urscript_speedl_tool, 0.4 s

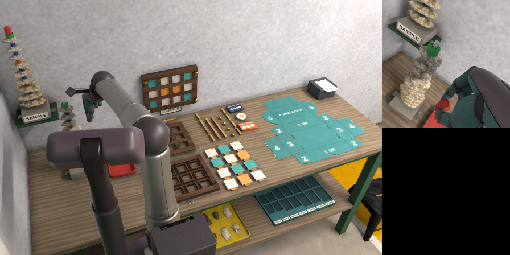R -388 821 1050, -15 99 -9, -49 1 87, 6, tips 17 32 124, 16 61 125, 7 45 63, -10 43 56, -22 42 51. Base. Camera 1152, 0 64 77, 100 -1 0

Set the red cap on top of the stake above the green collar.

speedl(in_tool([0.126, 0.110, -0.110, -0.03, -0.01, 0.22]), a=5)
rq_move(255)
set_thumb([0.000, 0.000, 0.000])
set_index([0.000, 0.000, 0.000])
set_middle([0.000, 0.000, 0.000])
set_ring([0.000, 0.000, 0.000])
set_little([0.000, 0.000, 0.000])
set_base([0.000, 0.000, 0.000])
